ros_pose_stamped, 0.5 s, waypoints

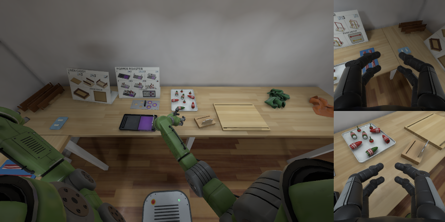R 605 -123 130, 59 -52 -62, -65 -76 1, 24, tips 18 -20 146, 18 20 146, -18 20 146, -18 -20 146. L 414 682 378, 35 74 -58, 90 -43 0, 40, tips 18 28 147, 18 -28 147, -18 -28 147, -18 28 147. Base. Camera 110 -2 798, 65 -3 -76, -5 -100 0
right_pose: {position: {x: 0.6048, y: -0.1232, z: 0.1299}, orientation: {x: 0.843, y: -0.312, z: 0.409, w: 0.158}}
right_gripper: {position: 0.0238}
right_thumb: {thumb_x: 0.0185, thumb_y: -0.0198, thumb_z: 0.1464}
right_index: {index_x: 0.0184, index_y: 0.0199, index_z: 0.1462}
right_middle: {middle_x: -0.0184, middle_y: 0.0199, middle_z: 0.1460}
right_ring: {ring_x: -0.0184, ring_y: -0.0201, ring_z: 0.1464}
left_pose: {position: {x: 0.4139, y: 0.6822, z: 0.3779}, orientation: {x: -0.749, y: -0.476, z: -0.389, w: 0.246}}
left_gripper: {position: 0.0397}
left_thumb: {thumb_x: 0.0184, thumb_y: 0.0279, thumb_z: 0.1469}
left_index: {index_x: 0.0184, index_y: -0.0278, index_z: 0.1467}
left_middle: {middle_x: -0.0184, middle_y: -0.0278, middle_z: 0.1467}
left_ring: {ring_x: -0.0184, ring_y: 0.0278, ring_z: 0.1467}
base: {forward: 0.0000, left: 0.0000, turn_left: 0.000}

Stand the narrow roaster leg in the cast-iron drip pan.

right_pose: {position: {x: 0.6091, y: -0.3323, z: 0.1299}, orientation: {x: 0.695, y: -0.550, z: 0.361, w: 0.289}}
right_gripper: {position: 0.0240}
right_thumb: {thumb_x: 0.0184, thumb_y: -0.0197, thumb_z: 0.1462}
right_index: {index_x: 0.0184, index_y: 0.0200, index_z: 0.1463}
right_middle: {middle_x: -0.0184, middle_y: 0.0192, middle_z: 0.1462}
right_ring: {ring_x: -0.0184, ring_y: -0.0198, ring_z: 0.1466}
left_pose: {position: {x: 0.4140, y: 0.6821, z: 0.3779}, orientation: {x: -0.749, y: -0.476, z: -0.389, w: 0.246}}
left_gripper: {position: 0.0399}
left_thumb: {thumb_x: 0.0184, thumb_y: 0.0285, thumb_z: 0.1469}
left_index: {index_x: 0.0184, index_y: -0.0281, index_z: 0.1468}
left_middle: {middle_x: -0.0184, middle_y: -0.0281, middle_z: 0.1468}
left_ring: {ring_x: -0.0184, ring_y: 0.0281, ring_z: 0.1468}
